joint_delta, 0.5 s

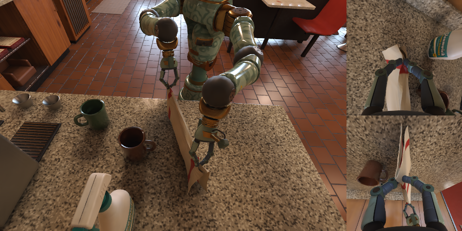R joints 90 -12 -70 62 72 -82 -80, 436 200 1062, 20 36 -91, -88 48 0, 0, tips 0 -9 96, 0 1 93. L joints 88 46 -62 43 55 -72 146, 571 449 1060, 48 29 -83, 80 -52 28, 0, tips 0 4 97, 0 -6 98. Torso joints 402. Camera 745 524 1433, -46 -45 -76, -73 68 4

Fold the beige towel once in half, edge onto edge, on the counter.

R514494511456509498464500t500515492i500487493 L518465503448489525488500t500481489i500527483
